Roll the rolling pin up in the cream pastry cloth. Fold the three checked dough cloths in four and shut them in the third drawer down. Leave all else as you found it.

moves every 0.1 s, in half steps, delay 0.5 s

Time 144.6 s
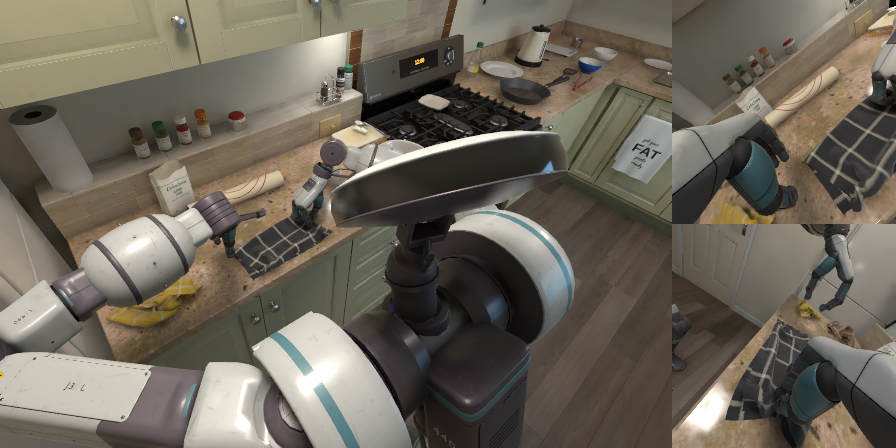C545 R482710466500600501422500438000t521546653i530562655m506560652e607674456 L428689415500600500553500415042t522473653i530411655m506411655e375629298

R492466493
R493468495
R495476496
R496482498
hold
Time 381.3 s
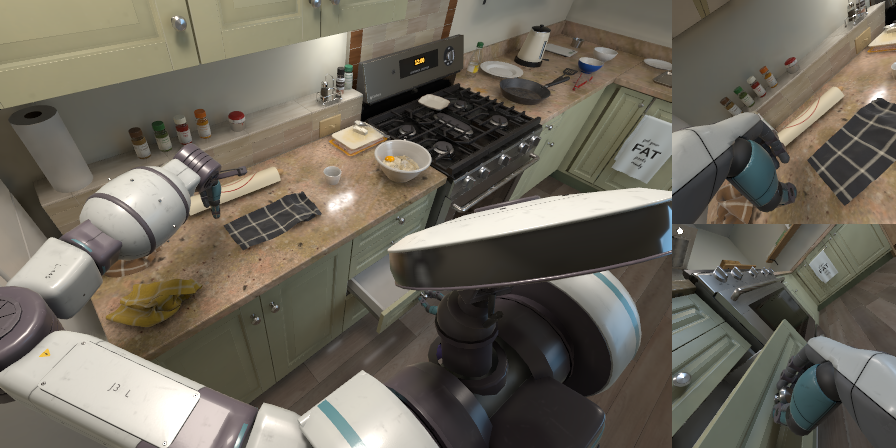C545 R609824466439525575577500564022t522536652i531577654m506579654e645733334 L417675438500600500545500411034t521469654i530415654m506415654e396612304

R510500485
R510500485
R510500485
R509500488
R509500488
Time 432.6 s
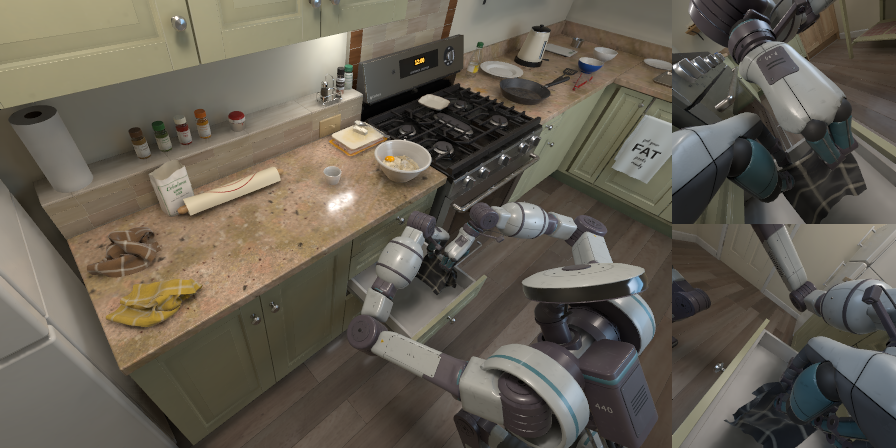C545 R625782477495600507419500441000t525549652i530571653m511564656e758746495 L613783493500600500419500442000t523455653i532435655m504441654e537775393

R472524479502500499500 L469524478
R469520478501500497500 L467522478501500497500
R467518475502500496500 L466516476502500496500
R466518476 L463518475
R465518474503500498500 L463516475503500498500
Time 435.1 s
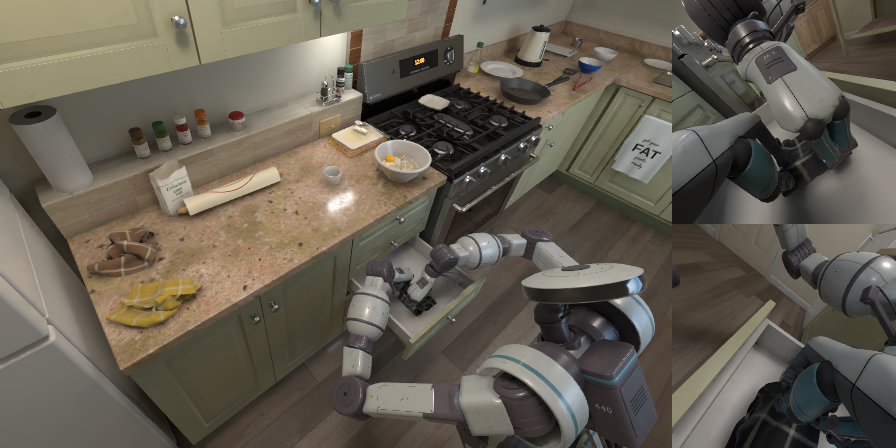C545 R592817453501599511420508441000t525549652i530571653m511564656e717770499 L579818468507600505419509441000t523455653i532435655m504441654e525791347

hold
hold
hold
R499502498 L497500502
R499506498 L496504500
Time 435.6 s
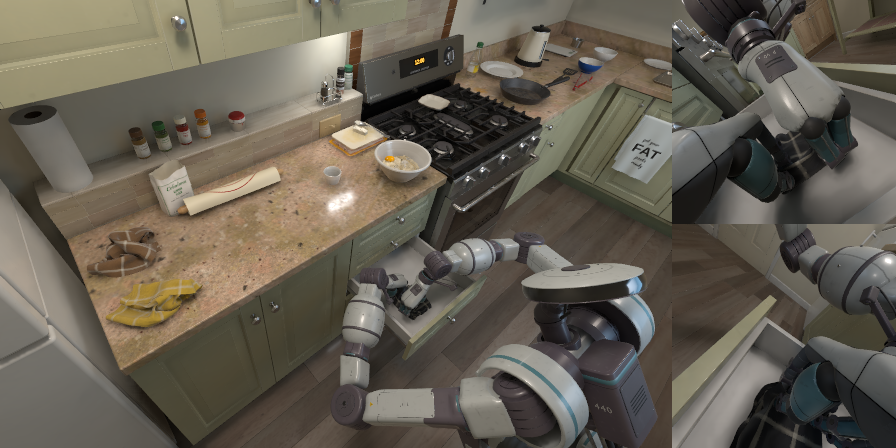C545 R588821449501599511420508441000t525549652i530571653m511564656e713772498 L575822465507600505420509441000t523455653i532435655m504441654e525792343

R496508498498502501500 L495506498498502501500
R496510498 L495508498
R496510498499500503500 L495508498498500504500
R497512495498500504500 L495510498
R497512495 L495510498499500503500
R496512498498500501500 L492510498499500503500
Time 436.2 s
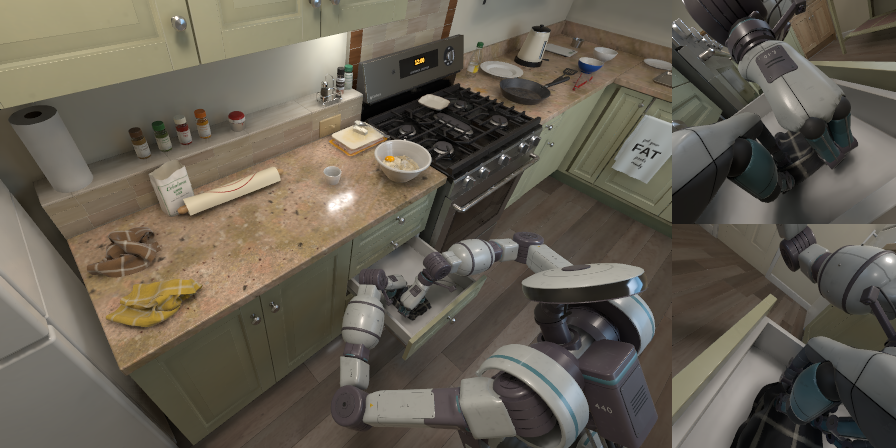C545 R587822449501599511419507441000t525549652i530571653m511564656e712772498 L574824464507600505419508442000t523455653i532435655m504441654e525792343

R496510498499500503500 L492510498498500504500
R496510498499500503500 L495508498
R499508498 L496506500
R499504498498500501500 L497502502
hold
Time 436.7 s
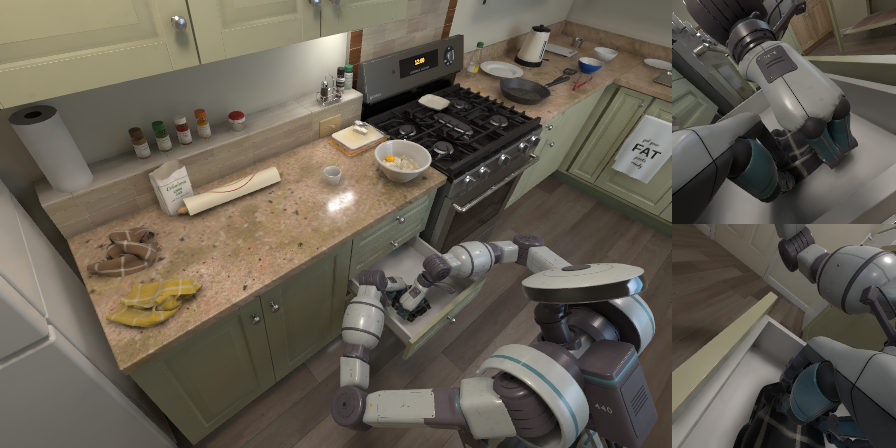C545 R586825448499600510419505441000t525549652i530571653m511564656e713774497 L574826464505600504419506442000t523455653i532435655m504441654e525792343

hold
R500500500 L500500500
hold
hold
hold
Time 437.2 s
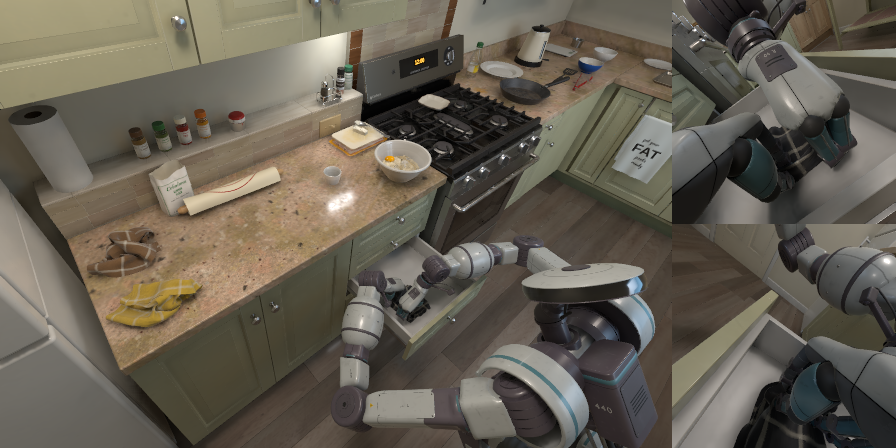C545 R585826448497600508419503441000t525549652i530571653m511564656e713775497 L573827463504600502419505441000t523455653i532435655m504441654e525792342

hold
Rt501527488i499486494m496486492 Lt502470487i497522490m503507496
Rt499510495i499497498m495500497 Lt500487495i498504497m502495499
Rt497490500i500509501m496515498 Lt499507499i499485500m500484500
Rt498482501i500514502m498517499 Lt499514501i500481500m501482501
Rt498479502i500514502m499518499 Lt499518501i500479499m501482500
Rt499487501i500508501m499510500 Lt499512501i500489499m501486500
Rt500496500i500502500 Lt500504500i500497499m500493500
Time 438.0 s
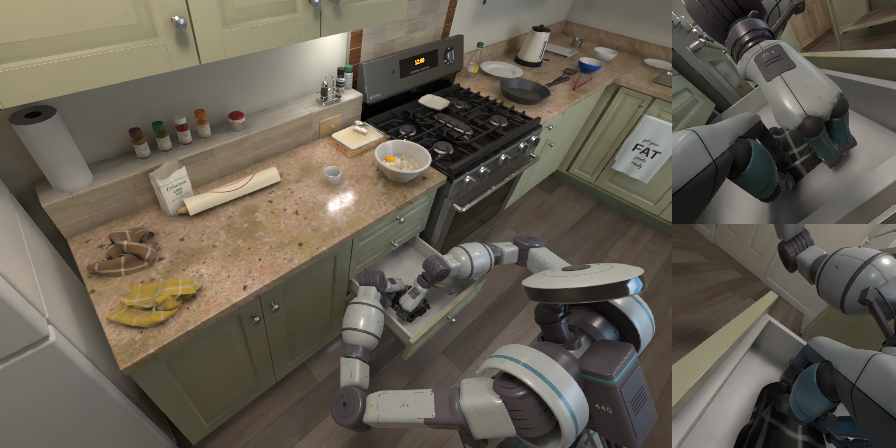C545 R585826448497600508419503441000t524549652i530571653m509565656e714775497 L573827463504600502419504442000t523455653i530435655m505440654e525792342

Li500501500
Ri500499500 Lt500499500
hold
hold
Rt500503500i500499500
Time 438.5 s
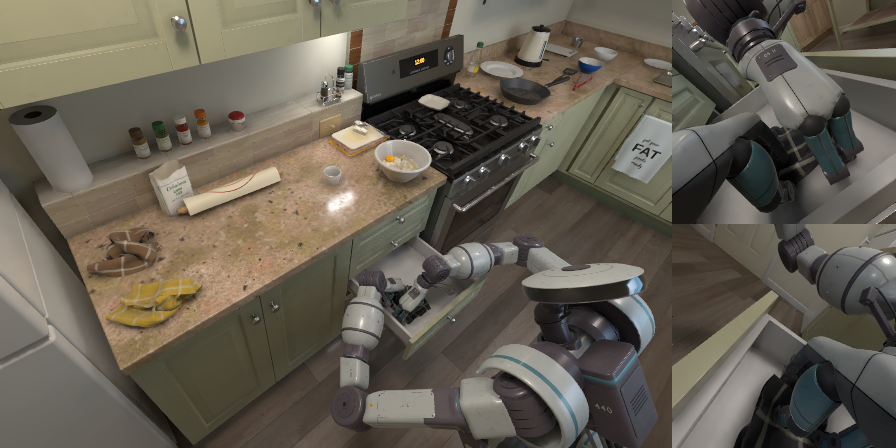C545 R585826448497600508419503441034t521530653i530586655m506584654e714775497 L573827463504600503419504442033t521469653i530414654m506418654e525792342

Rt500507499i500496499m500498500
Rt501511498i500494498m501497499
hold
Rt500495501i500503501m500501500
Rt499491502m500502501
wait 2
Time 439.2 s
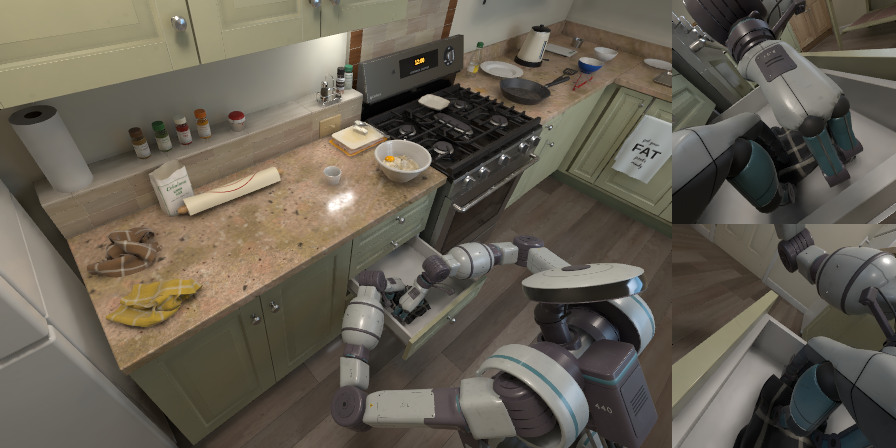C545 R585826448497600508419503441026t522536652i530582654m506584654e714775497 L573827463504600503419504442034t522469653i530415654m506415654e525792342

R499492498 L497490499
R499484498 L497480499499500503500
R497470499499500503500 L497468499498500504500
R498460501498500504500 L497460499498500504500
R500452500498500504500 L500452500498500504500
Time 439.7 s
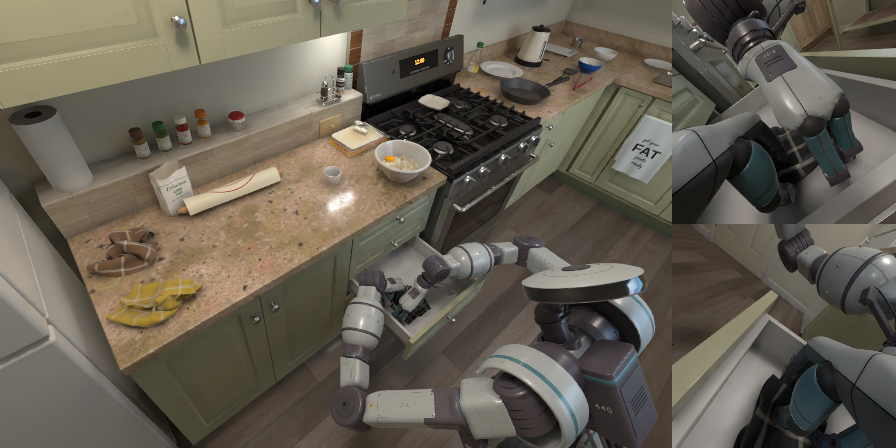C545 R585826448497600508419503441033t521531653i530584655m506585654e714775497 L573827463504600503419504442034t522469653i530415654m506415654e525792342

R502448499 L500448500
R503448501498500501500 L503446501498500501500
R502448503 L504448502
R506448506e501470513 L507448508
R508448509 L509446508
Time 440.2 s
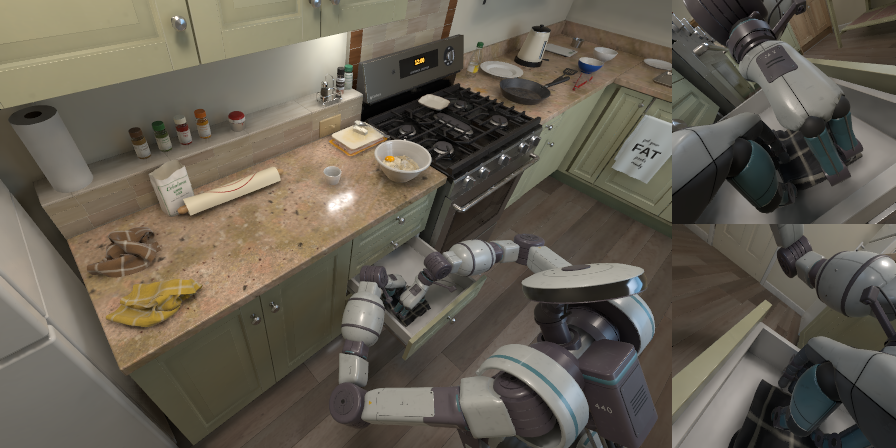C545 R585818447495600507419500441033t521531653i530584655m506585654e714773498 L572819463501600501419501441034t521469653i530415654m506415654e523788345

R511448512 L512446509
R514448513 L514448513
R515448514 L516450516
R517450518 L516450516
R517454518 L517454518e498476533
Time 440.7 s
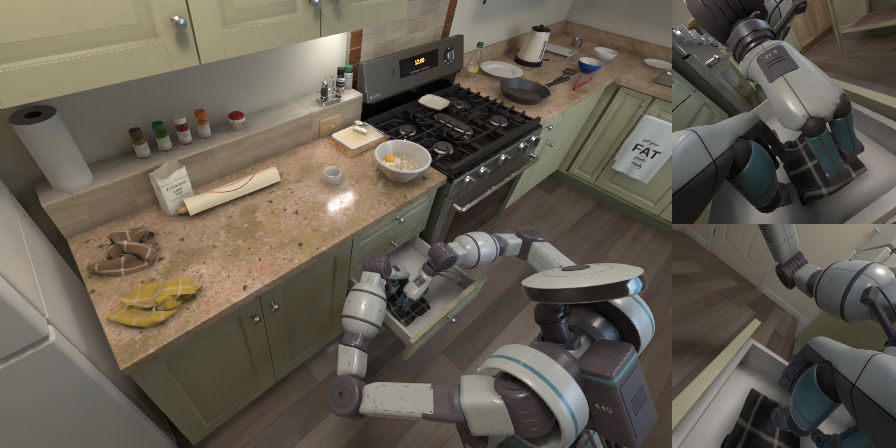C545 R586804448494600507419499441033t521531653i530584655m506585654e714766501 L573805464500600501419501441034t521469653i530415654m506415654e521784350

R517460518 L516458516
R514468513 L514468513
R511478507 L512478509
R505488504
L501496502
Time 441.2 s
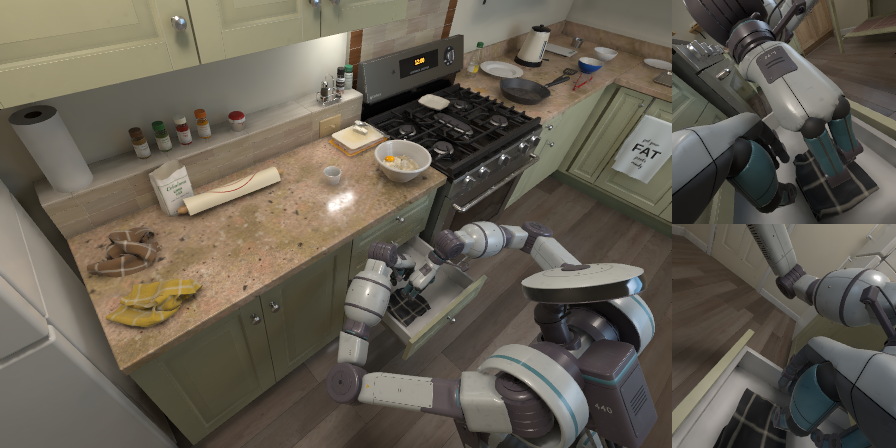C545 R590792452494600507419499441033t521531653i530584655m506585654e716761502 L577793468500600501419501441034t521469653i530415654m506415654e521780356

L500500500
hold
hold
R501498502 L500498500
R500492500 L500492500
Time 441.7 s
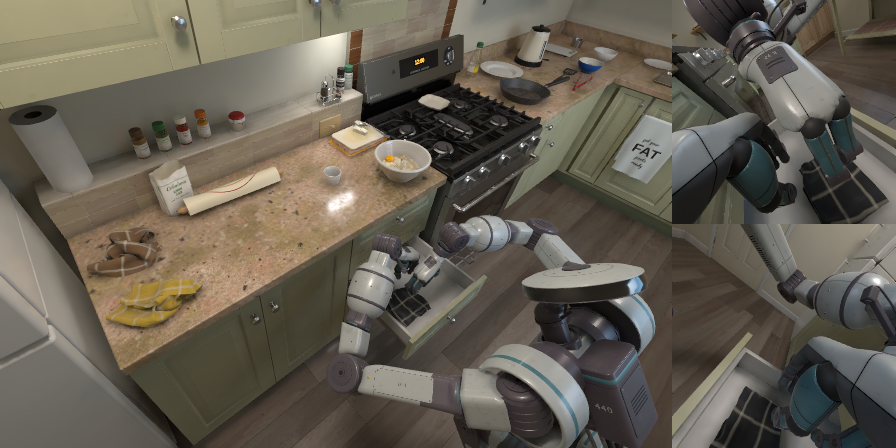C545 R592786454495600506419499441033t521531653i530584655m506585654e719757503 L580787470500600500419501441034t521469653i530415654m506415654e521776362

R500484500e499496494 L500484500e507490501
R500478500e499494489 L500476500e512484500
R500470500e501486486 L500470500e512474498
R502466499e501478486 L502466499e512468498
R500458500e501470486 L500458500e514458497
R500454500e500466484 L500452500e512454498
R499446498501500502500e498462485 L500444500501500502500e512450498
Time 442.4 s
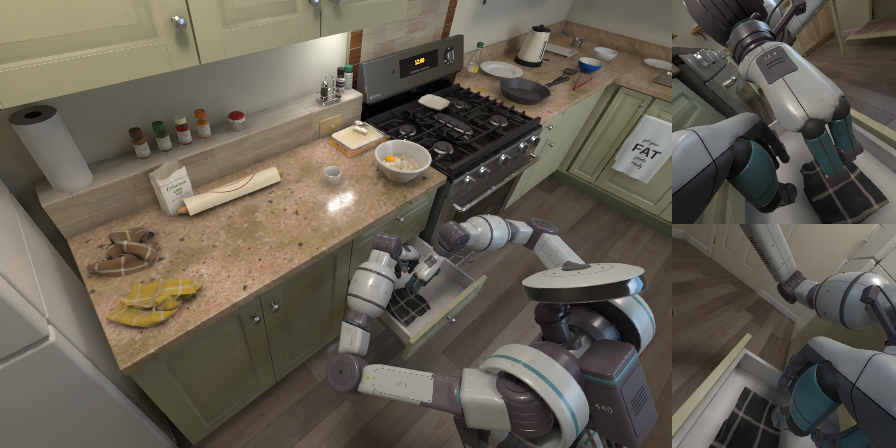C545 R592783455495600506419499441033t521531653i530584655m506585654e719756502 L580785471501600500419501441034t521469653i530415654m506415654e522774362

R500446500e499458487 L502446499e512450498
R500450500e499458487 L500450500e511452496
R500456500e500460488 L500458500e511454496
R500458500e500460488 L498458501e511454496
R500458500e500460488 L500458500e510454494
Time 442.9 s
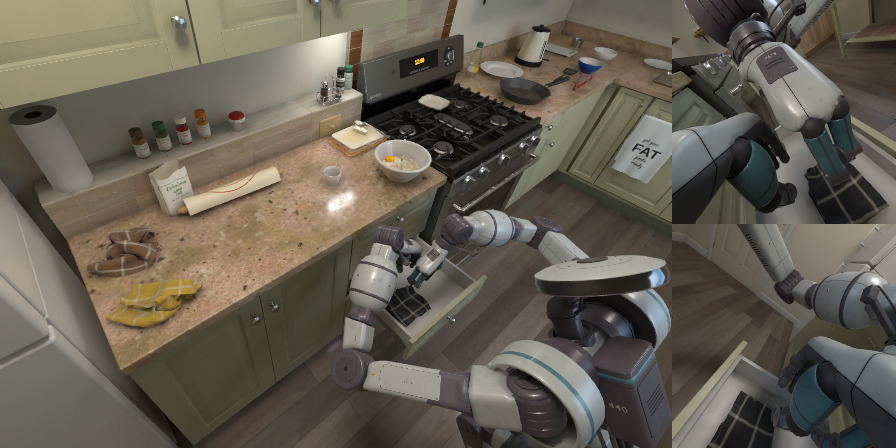C545 R593773454494600506419499441033t521531653i530584655m506585654e719748498 L580773470500600501419501441034t521469653i530415654m506415654e525764362

R500456500e500458488 L500456500e510454494
R500460500e500458488 L500460500e510456494
R500460500e500460488 L500458500e510454497
R498460501e500460488 L500458500e509456495
R500456500e500458491 L500456500e510454497
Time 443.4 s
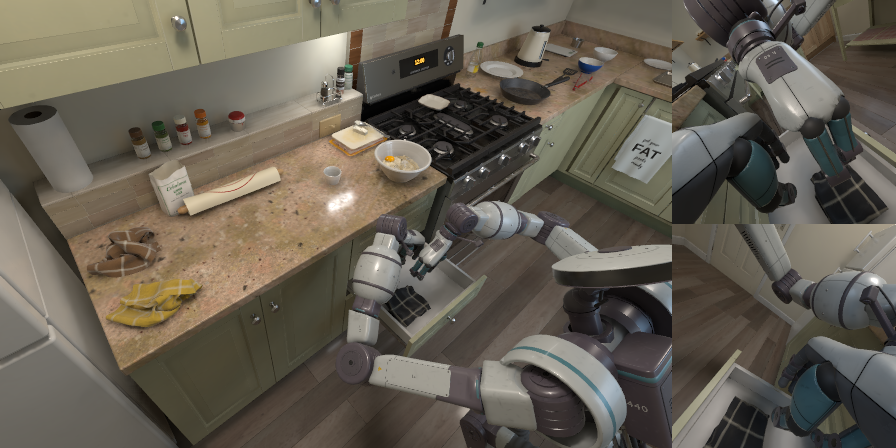C545 R593760454494600507419499441033t521531653i530584655m506585654e720738495 L580761470500600501419500441034t521469653i530415654m506415654e528751361

R500458500e501460490 L500458500e507456496
R501458502e500462491 L500458500e507456496
R501456502e500460491 L500456500e508456498
R500456500e500460491 L498456501e508456498
R500454500e498458492 L500456500e506456499
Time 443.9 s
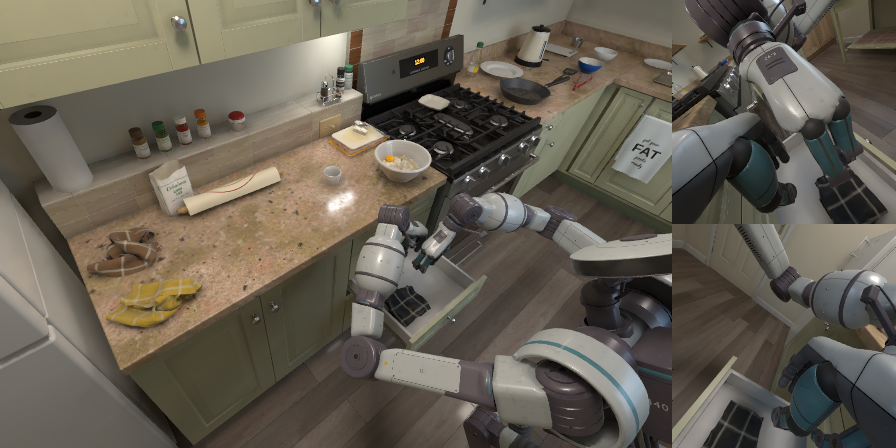C545 R592749454494600507419499441033t521531653i530584655m506585654e720727492 L580750470500600501419500441034t521469653i530415654m506415654e530740360

R500458500e499460494 L500458500e506458499
R500458500e499462494 L500458500e506458499
R500460500e498464492 L500458500e506458499
R498456501e497460495 L500456500e506458499
R498458501e497460495 L501458502e504458500
